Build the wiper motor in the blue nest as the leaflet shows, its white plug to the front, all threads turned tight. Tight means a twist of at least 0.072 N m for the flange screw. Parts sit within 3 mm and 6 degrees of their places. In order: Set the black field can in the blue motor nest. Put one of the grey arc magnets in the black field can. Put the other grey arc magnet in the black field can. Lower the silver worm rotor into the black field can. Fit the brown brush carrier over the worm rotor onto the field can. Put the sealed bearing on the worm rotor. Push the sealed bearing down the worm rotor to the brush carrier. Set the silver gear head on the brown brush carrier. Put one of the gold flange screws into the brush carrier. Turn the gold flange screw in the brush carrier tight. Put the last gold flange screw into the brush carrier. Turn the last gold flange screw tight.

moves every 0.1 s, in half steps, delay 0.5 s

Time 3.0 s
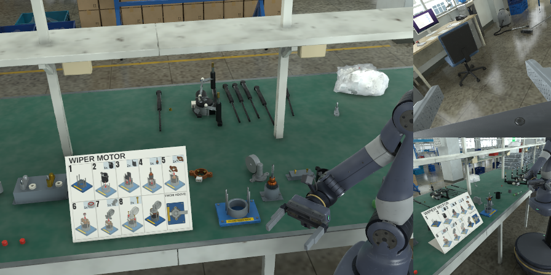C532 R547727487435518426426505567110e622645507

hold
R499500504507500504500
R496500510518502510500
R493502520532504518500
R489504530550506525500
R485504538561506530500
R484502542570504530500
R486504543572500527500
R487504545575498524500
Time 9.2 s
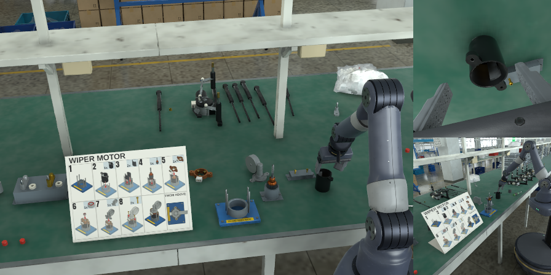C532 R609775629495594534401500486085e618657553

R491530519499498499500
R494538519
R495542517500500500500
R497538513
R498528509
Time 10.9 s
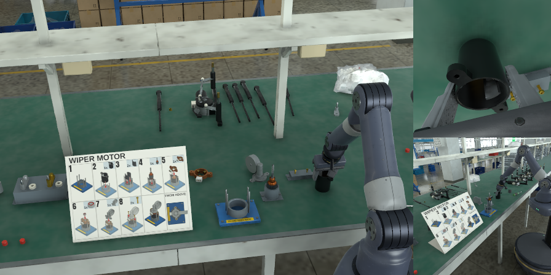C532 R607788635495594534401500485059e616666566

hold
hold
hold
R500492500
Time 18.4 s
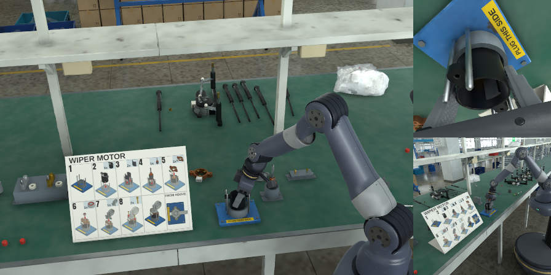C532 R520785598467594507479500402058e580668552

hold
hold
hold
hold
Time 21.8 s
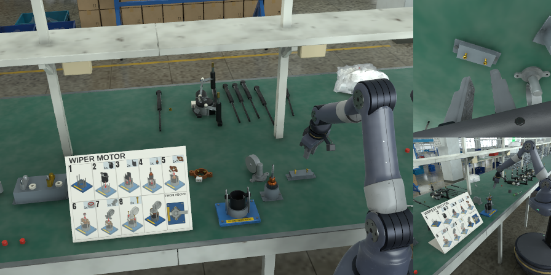C532 R593763637492594533425516436024e612657552

R608514489492524501500
R607518482489524501500
R606520477483524501500
R600522471479524503500
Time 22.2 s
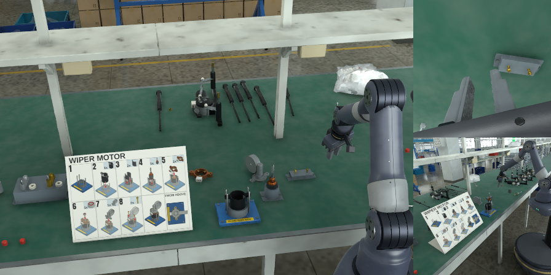C532 R617766639498594533415516450024e619658554

R593524468475522504500
R586524467473520506500
R576524466476520506500
R552526474483514504500
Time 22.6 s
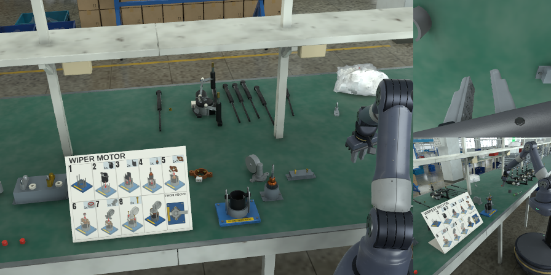C532 R640769636503597525407512465024e628659556

R527526484490506502500
R508516494
R503506497
R499500499500502500500
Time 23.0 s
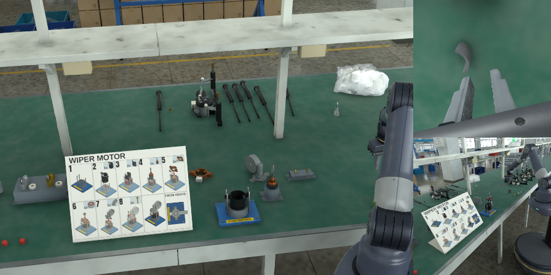C532 R660775630501600506402503480024e638664562

hold
hold
hold
hold
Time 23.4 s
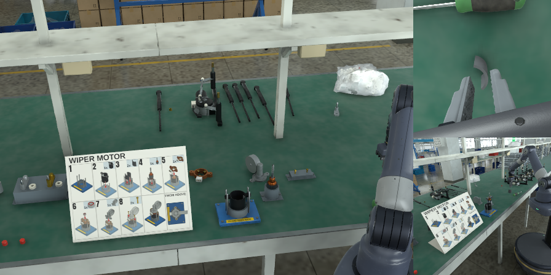C532 R666779627500600500401500484024e643668565

hold
R497498497
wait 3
R498512506500498500500
R497524513
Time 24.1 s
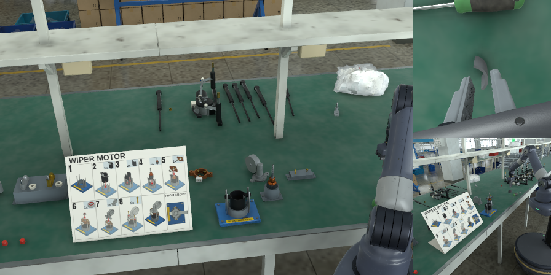C532 R665779627500600500401500485024e643669565

R495538517
R498544517
R498542509
R497528503
R499512499
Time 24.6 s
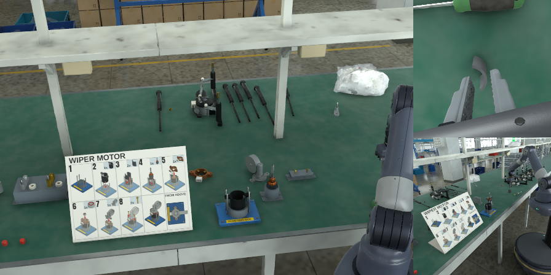C532 R665781628500600499401500484024e643669566

hold
hold
R500498500500500500476
hold
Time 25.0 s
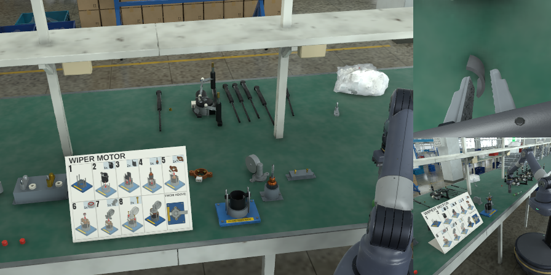C532 R665790631500600499401500484024e644675571

R499500499
hold
hold
hold
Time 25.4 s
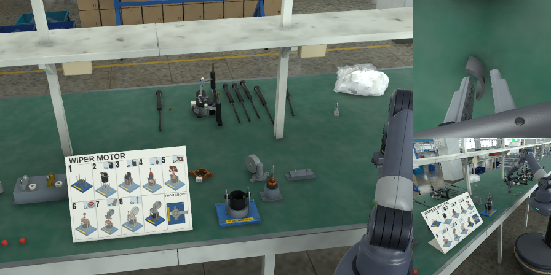C532 R664791631500600500401500484024e645676572

hold
hold
R499494499
R497484500500498500500
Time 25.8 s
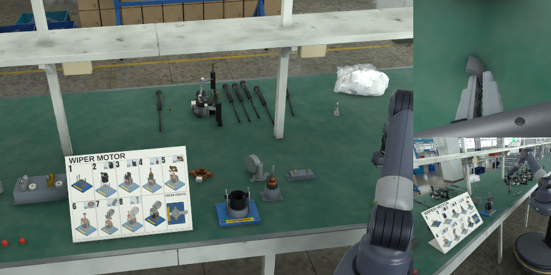C532 R665791631500600500401500484005e645676572

R488462505504496498500
R474442509508492497500
R453428517515486495500
R438422522521482494500
R425422524522478493500
R421424523521476494500
R415434521520476496500
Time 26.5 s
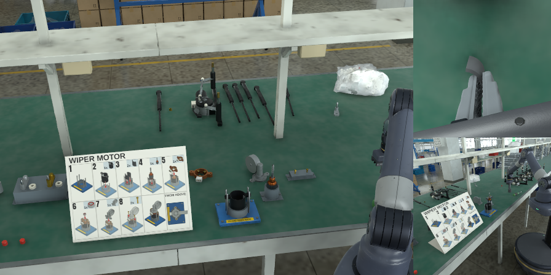C532 R663787631500600501401500483005e643674570

R409444518518474497500
R400454513515472498500
R396462509513472498500
R394470505510470498500
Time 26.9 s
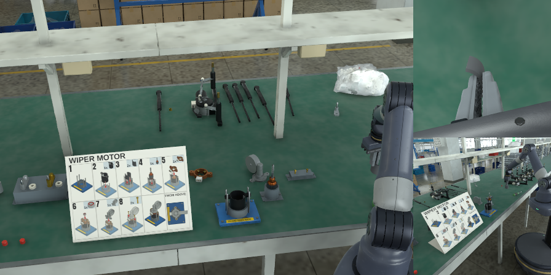C532 R651771636504599515405508471005e634663561

R391476499507470498500
R391482494504470498500
R392486489503470500500
R393492482501470499500
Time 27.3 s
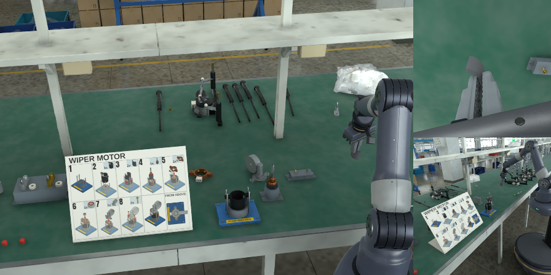C532 R631759640502596528412515454005e626657553

R392494477501470499500
R394494472500470500500
R395494468500470500500
R396494464500470497500
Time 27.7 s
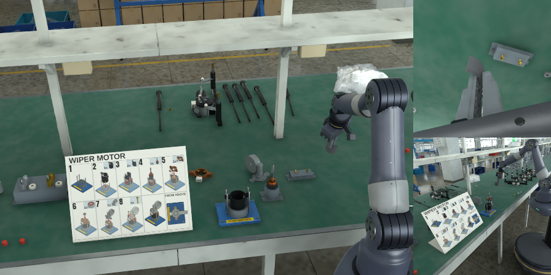C532 R608753640497594534425520437005e618655548

R398496458500470497500
R401498455499468499500
R403500449497468497500
R406502443496470496500
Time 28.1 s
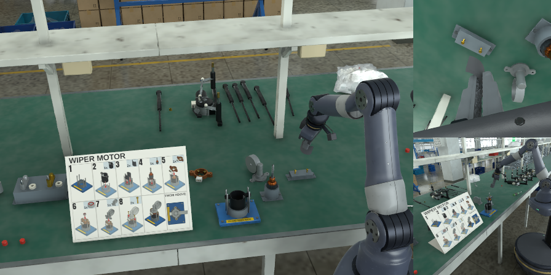C532 R584752635491594533441521422005e611654546

R407504439493470493500
R411508434490470491500
R418514433487470491500
R428518433484472488500
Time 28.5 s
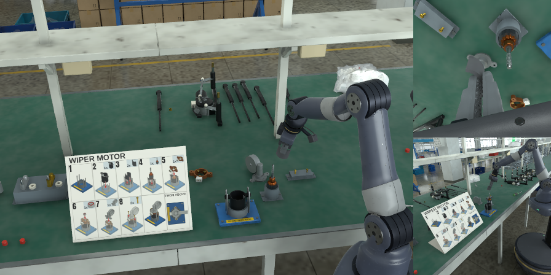C532 R562751626485594530461522410005e604654544

R436520433482474484500
R445522435483476483500
R453520442485480484500
R465514455487484488500
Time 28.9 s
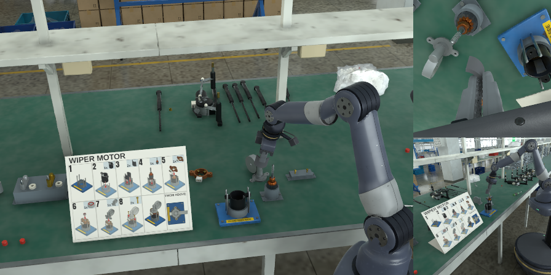C532 R542753613485597521484519403005e596656542

R478508470491490492500
R492504485
hold
R503498500500500500500
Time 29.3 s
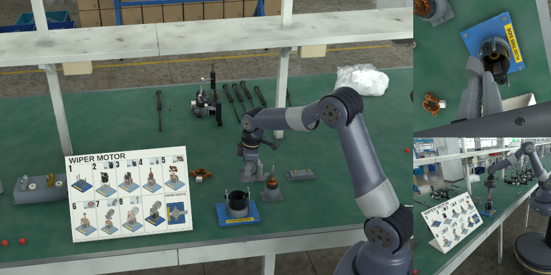C532 R528757599493600507505507400005e586660543

hold
hold
hold
hold
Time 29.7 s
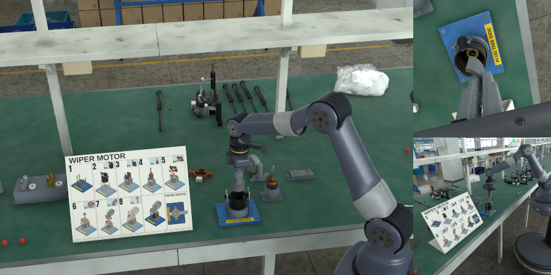C532 R522760591500600500514500401005e580664543

R503498500
hold
R506498500
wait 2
R500500500
R500508500
R501522501497500500500
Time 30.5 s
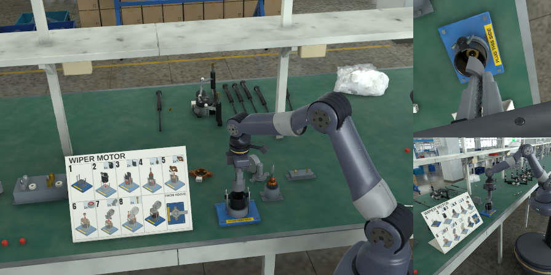C532 R522759592500600500514500401005e580664543

R503532503
R501532501
R501524501
R503510500
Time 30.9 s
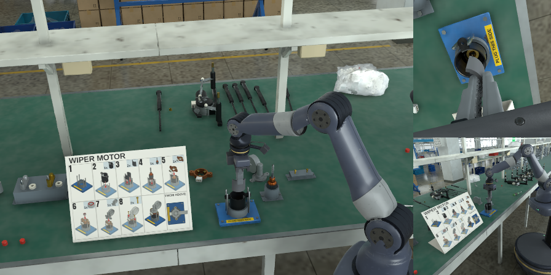C532 R522760592500600500514500401005e580664543

hold
R501498499
hold
R500500500
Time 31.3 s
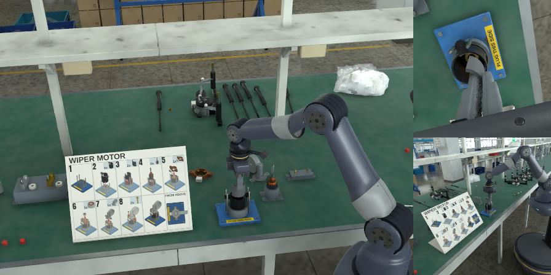C532 R522766592500600499514499401005e578666545

R501504501
R501508499501502501500
R503510497
R501508496
R503510497
